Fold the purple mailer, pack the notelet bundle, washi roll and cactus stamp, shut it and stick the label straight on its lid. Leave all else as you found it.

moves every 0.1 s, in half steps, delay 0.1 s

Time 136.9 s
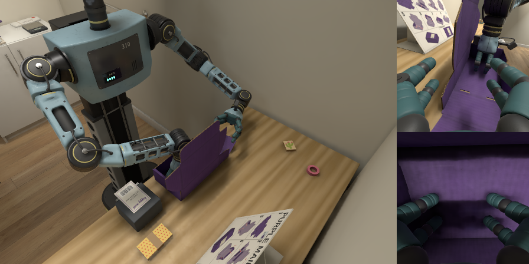C545 R483714402500600500568500573060t519462620i519538620m481538620r481462620e415642371 L525685437453517413412491546075t519545631i519455631m481454631r481546631e497652532

R496520499 L470504527568528445500
L468504528571530440500
Ri500500501m500501501 L466506529573530438500
L464508530567528442500
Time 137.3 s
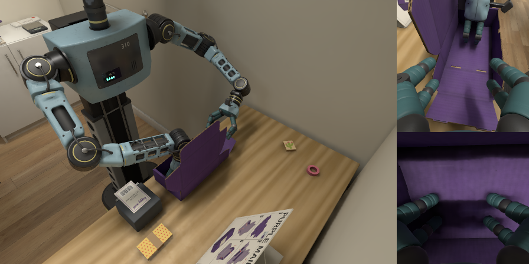C545 R483715402500600500568500573060t519462620i519538619m481538619r481462620e415642371 L520687442453560435418498557075t519545631i519455631m481454631r481546631e505638540

Rr500501501 L467512530559524448500
L467516530546518461500
L466520529532512472500
Rt500501501i500500502m500501502 L464528522519506484500
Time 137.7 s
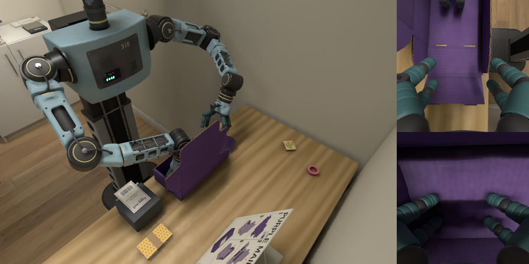C545 R483715402500600500568500573060t519462620i519538619m481538619r481462620e415642371 L515690448467587464425500567075t519545631i519455631m481454631r481546631e511630540

L463532513
L472526505
Rm500502502
Rt500501501
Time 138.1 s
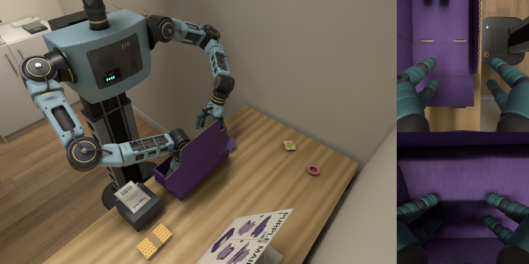C545 R483714402500600500568500573060t519462620i519538620m481537620r481461620e415642371 L510695451471591469426500568075t519545631i519455631m481454631r481546631e511630541

Rr500502501
hold
hold
Ri500501501
Rt500502501m500503501r500502501
L501500496
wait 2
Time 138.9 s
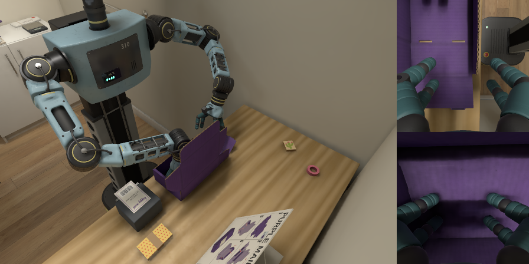C545 R483714401500600500568500573060t519462620i519538620m481538620r481462620e415642371 L509695451471591469427500568075t519545631i519455631m481454631r481546631e511630541

hold
hold
L498516499
L497532497
Rt500501501 L495548496500498500500
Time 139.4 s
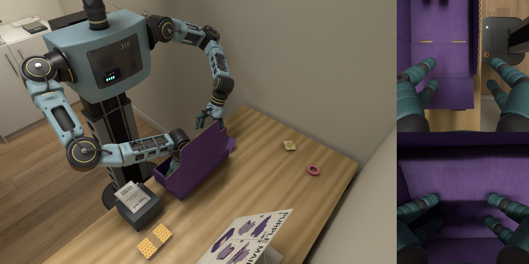C545 R483714401500600500568500573060t519462620i519538620m481538620r481462620e415642371 L509696450471591469427500568075t519545631i519455631m481454631r481546631e511630540

L495554496
L498550493
Rr500501501 L505540488
L519528474
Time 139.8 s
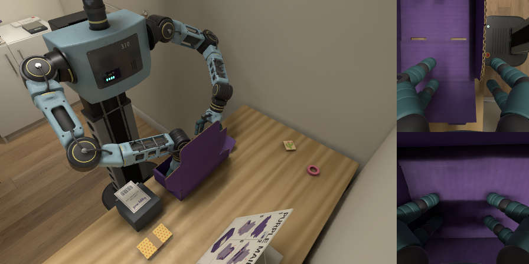C545 R483714401500600500568500573060t519462620i519538620m481538620r481462620e415642371 L509705450471590469426499567075t519545631i519455631m481454631r481546631e509635539

Ri500500501 L532518462
L534510450
L528504442
L513500441
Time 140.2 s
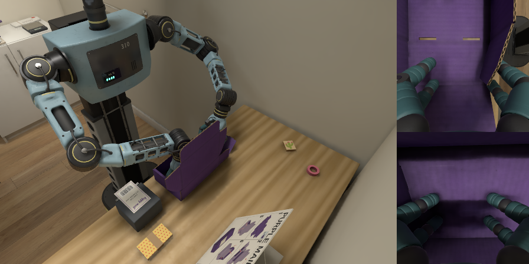C545 R483714401500600500568500573060t519462620i519538620m481538620r481462620e415642371 L513708444471590469426499567076t519547631i519455631m481454631r481546631e509640533

L498498438
L481498442
L470496446500498500500t500498501
Rt500500501 L459496450
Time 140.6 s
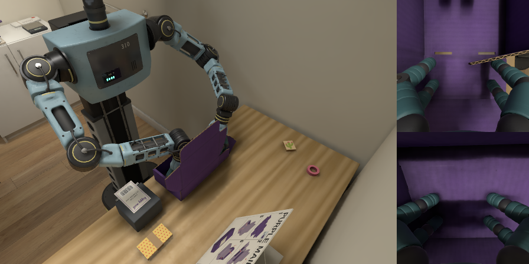C545 R483714401500600500568500573060t519462620i519538620m481538620r481462620e415642371 L513707435471591469426499568076t518547631i519455631m481454631r481546631e509646525

L456496453t500498501
Ri500499501 L464496465
L479496482t501499500
L509494511t501500499
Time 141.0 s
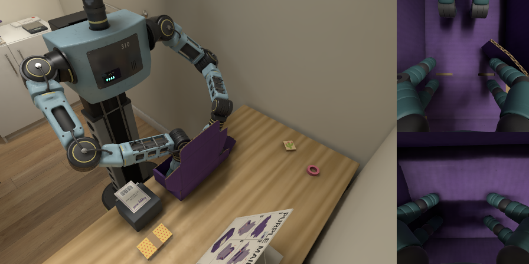C545 R483714401500600500568500573060t519462620i519538620m481538620r481462620e415642371 L507707428471591469426499567073t518544632i519455631m481454631r481546631e508649519

L536492535t501501499
L553490552501500498500
L557484556505500497500t500502500
L554476554509500492500
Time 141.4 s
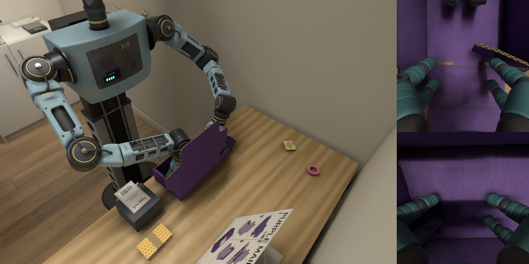C545 R483714401500600500568500573060t519462620i519538620m481538620r481462620e415642371 L512705433471591469426499567073t519544631i519455631m481454631r481546631e509647523

L552466549512500489500
Rm500503501 L555462549511498483500
L558464543508496478500
L559476521504496477500
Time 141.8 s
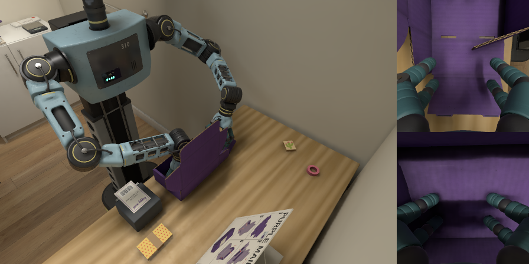C545 R483714401500600500568500573060t519462620i519538620m481538620r481462620e415642371 L521700442478594474425501567074t519545631i519455631m481454631r481546631e512641528

L552492494500496479500
L541512469493494484500
L526528459488494490500
L505542454483496499500
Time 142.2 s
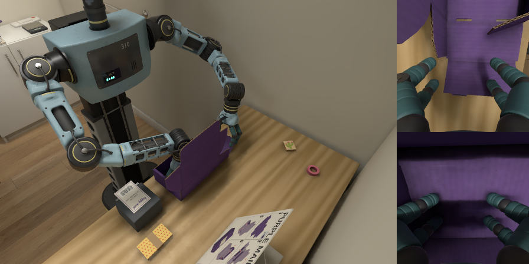C545 R483714402500600500568500573060t519462620i519538620m481538620r481462620e415642371 L529699441489595472424510564074t519545631i519455631m481454631r481546631e513639529

L484546460484498507500
L466538484488500514500
Rr500501500 L454522508496504517500
L448506524502508523500
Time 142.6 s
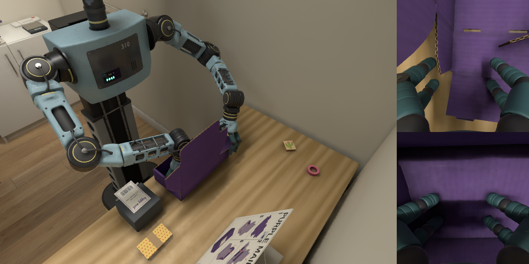C545 R483714402500600500568500573060t519462620i519538620m481538620r481462620e415642371 L527706436486593465423512563074t519545631i519455631m481454631r481546631e511643526

L447496526507510526500t500506500i500493500m500494500r500506500
L445494509511508517500t500512500i500487500m500488500r500511500
Rm500504500 L442494488512506507500i500487500
L443496468508504499500i500491500
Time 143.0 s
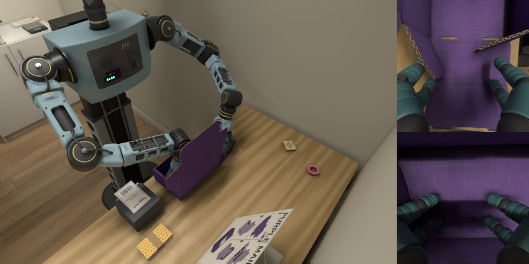C545 R483714402500600500568500573060t519462620i519538620m481538620r481462620e415642371 L518706439474591469425501566093t519554631i519444631m481447632r481552631e510643528

Rm500504501 L447498458i500496500
Rt500501500 L451498453
L452498449i500503501
L450498445t500497501i500505502m500504501r500496501
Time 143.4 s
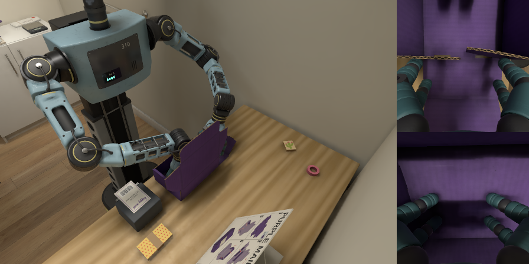C545 R483714401500600500568500573060t519461620i519536620m481538620r481461620e415642371 L511705434475593472425500566104t519557631i519436630m481443631r481556631e510646524

Ri500503502r500503501 L444498440t500494501i500513504m500510502r500490502
Ri500504502 L454500449i500509502r500491501
Rt500502501i500504502 L467500464t500495500i500509501m500510501r500490501
Ri500504502 L495500493500500500500t500487500i500520500m500521499r500479499
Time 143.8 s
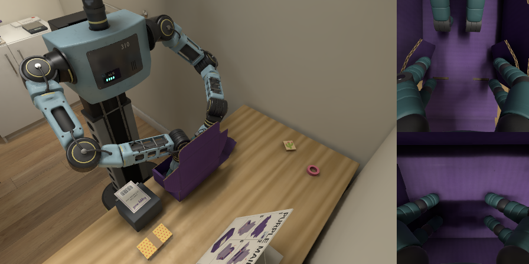C545 R483714401500600500568500573058t519462620i519536620m481539620r481462620e415642371 L503705425474593472426500567086t518550632i519448633m481451633r481548633e508650517

Ri500504502 L520498522t500477498i500534497m500534495r500465495
L547496550t500476497i500535494m500535492r500465492
Ri500505502r500501501 L564494570t500484496i500525492m500523493r500478493
L572484579t500500499i500501497m500499499r500502499
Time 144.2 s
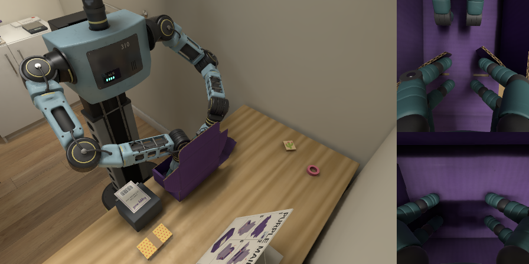C545 R483714401500600500568500573058t519463620i519536620m481539620r481463620e415642371 L506705429475593472426500567028t518526630i519481631m481484629r481515628e509649518

Rt499500501i500506502 L574474583t500508501i500490501m500488503r500513503
L563468587t500511502i500484503m500483504r500517504
L550466592t500512501i500481503m500480503r500520503
Rt500500501i500507502m500502501r500500501 L530466604499500502500t500513500i500480501m500479501r500521501
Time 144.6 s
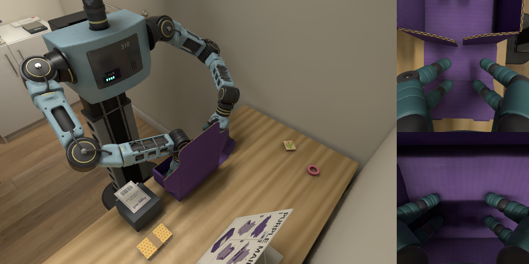C545 R483714401500600500568500573057t518463620i519536620m481539620r481463620e415642371 L517701443475593472426500567042t518533631i519474630m481475630r481525630e511641529

L517470611496500505500m500484500e505380588
Ri500508502 L521482609495500506500t500505500i500491500r500510500
L534496596494500508500
L546510578494500508500m500498500
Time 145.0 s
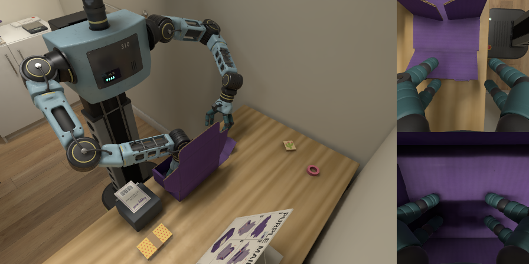C545 R483714401500600500568500573058t518462620i519536620m481538620r481462620e415642371 L521696460473591470425500567070t518544631i519457631m481457631r481543631e511624543

Ri500509502m500502502 L548520561494500508500
Rt500499501r500500501 L535518540
L519512521
Rt501500501i500509501r500500501
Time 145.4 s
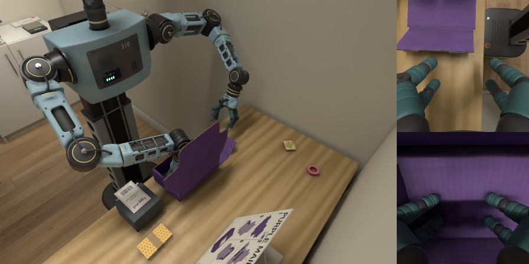C545 R483714401500600500568500573059t518462620i519537620m481538620r481462620e415642371 L528699469469589466425500567071t518544631i519456631m481456631r481544631e512614547

Rt501500501m500502501
hold
hold
L501512496500502500500
L504528493500504500500
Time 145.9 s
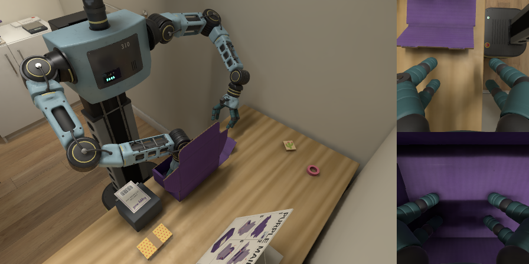C545 R483714401500600500568500573062t519462620i519540620m481538620r481462620e415642371 L528699470469589466425499567071t518544631i519456631m481456631r481544631e512614547

Ri500505501m500503501 L506546492
L503558490
Ri500504501 L493554484503502497500
Rt500500501 L481542476505502494500
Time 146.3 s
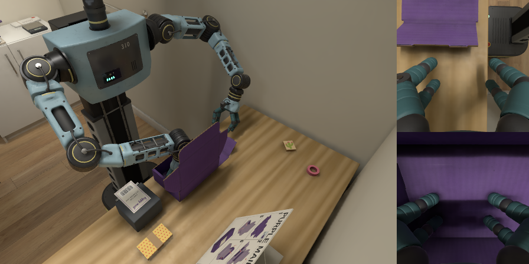C545 R483714401500600500568500574062t519462620i519540620m481538620r481462620e415642371 L529705469468589467427499568071t518544631i519456631m481456631r481544631e511622545

L467526464508500491500
Ri500503501 L458512457512500489500
L453506453522500480500
Rt499500501 L453504450532500472500
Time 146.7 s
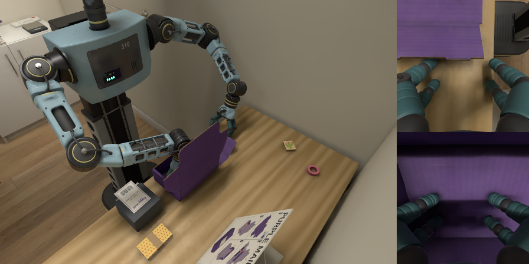C545 R483714401500600500568500573062t519462620i519540620m481538620r481462620e415642371 L525711465472591470427499568071t518544631i519456631m481456631r481544631e510629543

Ri500502501 L457498451529500472500
L465490458521500478500
L475474468508500491500
Ri500501501 L481460479500500500500
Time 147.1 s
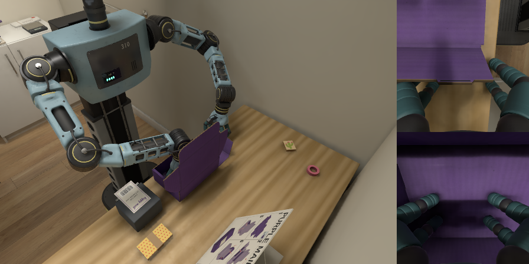C545 R483714401500600500568500573062t518462620i519540620m481538620r481462620e415642371 L518711458485598484427499568071t518544631i519456631m481456631r481544631e510636537

Rt500500501 L484454484495500506500
Rm500504500 L484452481493504505500t500498497i500502496m500502497r500498497
R494522500i500501501r500501500 L481450479493514502500t500496500i500505500m500506500r500494500
L477450478491528495500t500492499i500512500m500513499r500487499
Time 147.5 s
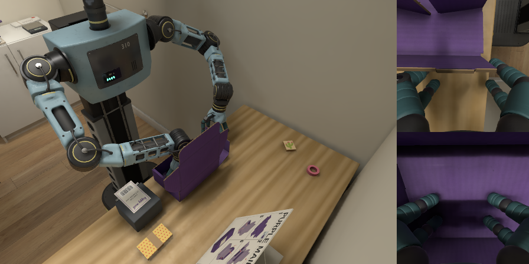C545 R483714401500600500568500573062t518462620i519539620m481537620r481462620e415642371 L516704455484597484427500568071t518543630i519456631m481456630r481544631e511635537

Ri500500501m500503501 L470458470484544484500t500485498i500524498m500523497r500477497
Rt501500501 L464472462476556472500t500485497i500526496m500523495r500477495
L463484453469568466500t500485496i500527492m500524492r500476492
L464494449464576462500t500492497i500515494m500513494r500487494
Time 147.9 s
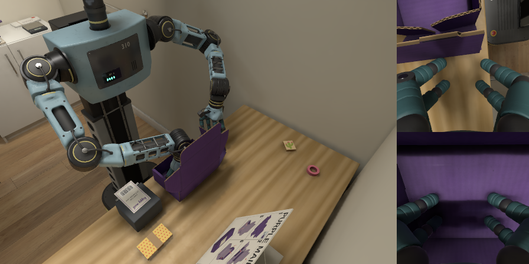C545 R483714401500600500568500573062t518462620i519539620m481539620r481461620e415642371 L512697450488597479442510581038t518529628i519474629m481476628r481524628e512633537

Ri500499501 L467498446462582465500t500496496i500508495m500507495r500493495
L468502445462584471500t500497496i500504496m500503496r500497496
Rm500502501 L468506445466588479500t500511494i500482491m500484491r500516491
L468510445470592486500t500505487i500482486m500485490r500515490
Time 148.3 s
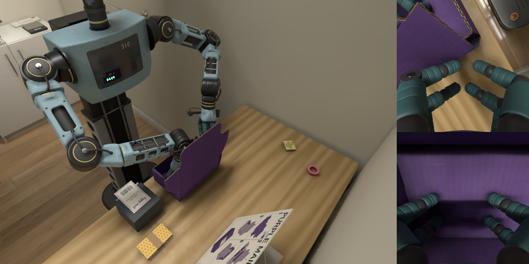C545 R483714401500600500568500574061t519462620i519539620m481539620r481462620e415642371 L507697442494593463485535592013t518520623i519491622m481490621r481510621e511634537

Rt500501501r500502501 L471512447478594489500t500508493i500479489m500483495r500517495
Ri500498502 L472514450485594490500i500480493
L475512455492586494500i500483498
L480508465498574496500i500488502m500496501
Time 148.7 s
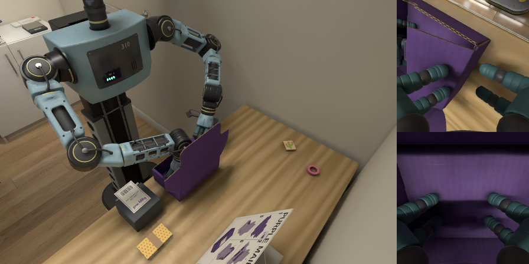C545 R483714401500600500568500574061t519462620i519539620m481539620r481462620e415642371 L502698433479588458534547581037t519529614i519475609m481473613r481527614e512638532

L485504477501550498500t500501500i500492505m500496501
Ri500497501 L492502488i500494505r500501500
Rm500501501 L495502496500510500500i500496503
Lm500497501
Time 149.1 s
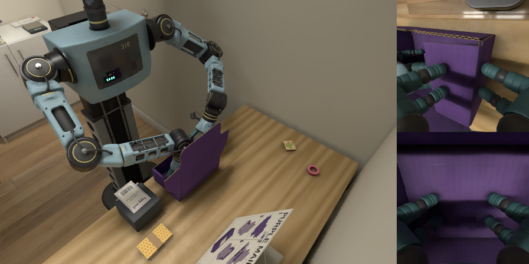C545 R483714401500600500568500574061t519462620i519539620m481539620r481462620e415642371 L499699429468588466559547565043t518530615i519472613m481470614r481530614e513642523

Li500499501
Rt499501500
Ri500496501r500502500 L500504497503500497500t500496496i500503497m500503497r500496496
Rm500501501 L500508497509500492500
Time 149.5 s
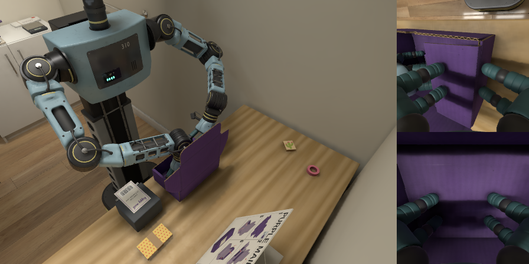C545 R483714401500600500568500574061t518462620i519539620m481539620r481462620e415642371 L499699429467588466560548564044t518530614i519470614m481470614r481530614e513642523

Rt500501501 L500514497514500486500t500499500i500503499m500503499r500497499
Ri500496501 L500518497520500483500t500499501i500504500m500504500r500497500
L501522498524500478500t500498500i500505498m500506498r500495498
L503526500525500477500t500496498
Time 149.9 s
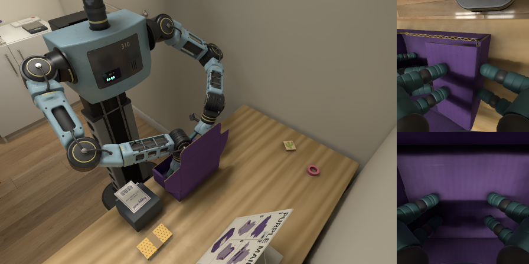C545 R483714401500600500568500573061t518462620i519539620m481538620r481462620e415642371 L499701429473592473563538568038t519528613i519474612m481473612r481527612e514643521

Rm500501501 L502528501526500475500m500504498
Ri500495501 L500530503525500477500r500498500
Rr500502501 L499530507525500477500
Rt501502501m500500501 L499530510524500478500t500497497i500503497m500503497r500496497
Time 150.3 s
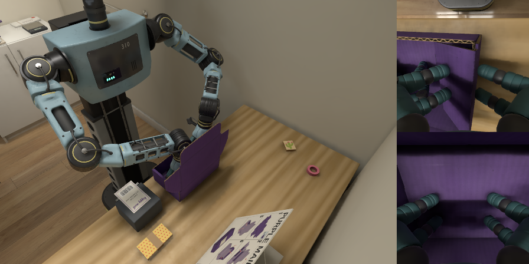C545 R483714401500600500568500573061t518462620i519539620m481538620r481462620e415642371 L500706430486598486567520571031t519524611i519477610m481477610r481523610e514645514

L498530512522500480500
Rr500503501 L498528514518500481500t500495497i500505498m500505497r500494497
L496526515517500489500
L494524516515500497500
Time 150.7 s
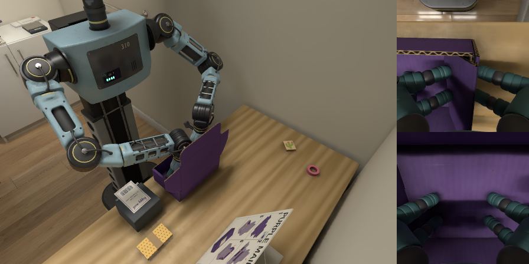C545 R483714401500600500568500573061t519462620i519539620m481538620r481462620e415642371 L500710432497600497568505573023t519520608i519481607m481481607r481519607e513647509

Rt500501501i500494500 L494522516521500510500i500503500m500503500
L494522516528500523500t500499500i500503499m500503500r500497499
L494520516533500533500t500498500i500504499m500504500
Rm500499500r500502501 L494516513534500537500t500498499m500504499r500497498
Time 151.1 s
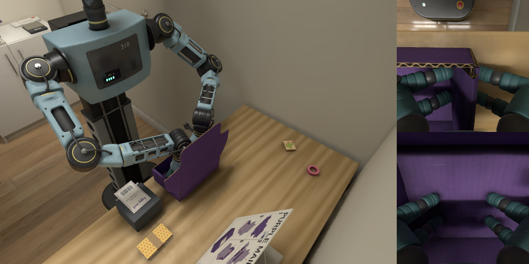C545 R483714401500600500568500573059t519463620i519538620m481539620r481463620e415642371 L499713434491599509568500573020t519518607i519482607m481482606r481517607e512649505

L495510512528500532500i500504499m500505499r500497499
Lt500499499i500503499r500497499
Rt500500501r500501501 Lt500499499i500503498m500505499r500497499
Ri500496500m500498500 L500504506503500505500t500498499i500504498
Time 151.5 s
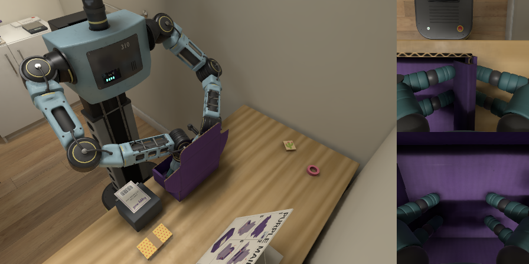C545 R483714401500600500568500573058t519463620i519537620m481539620r481463620e415642371 L498714436476594523568500573016t519517607i519485606m481483606r481515606e511649499

Li500504497m500505498r500496498
Rt499499501 Lt500498498i500504497m500506497
Ri500497500 Lt500498498i500505497r500495497
Lm500507497
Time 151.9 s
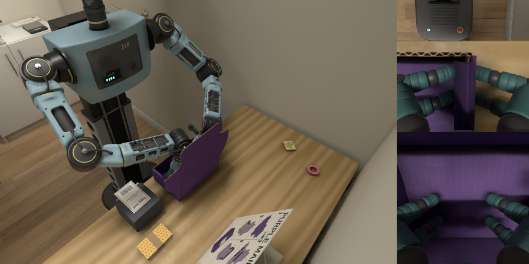C545 R483714401500600500568500573058t518463620i519537620m481539620r481462620e415642371 L498714436475594523569500573014t519516607i519486606m481484605r481515606e511649498

Lt500497498i500505497r500494497
Rt500499501i500498501 L499506504503500505500i500506496m500507496r500494496
Rm500498501 L499508504506500508500i500505496
Ri500499501 L499510504508500509500m500507497
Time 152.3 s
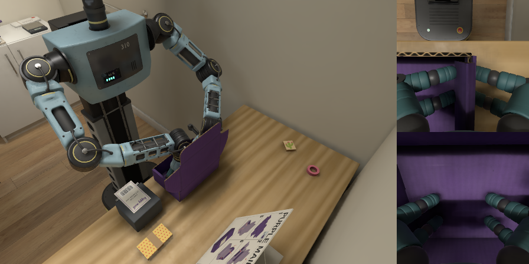C545 R483714401500600500568500573058t518462620i519537620m481539620r481462620e415642371 L498714436475594524569500573012t519515606i519487606m481485605r481514605e511650498

Rm500497501 L499512504508498512500r500494497
Rr500501500 L498516506511498515500i500504497
Rm500497500 L498518506511498515500
Ri500500501r500500501 L499520507513500516500
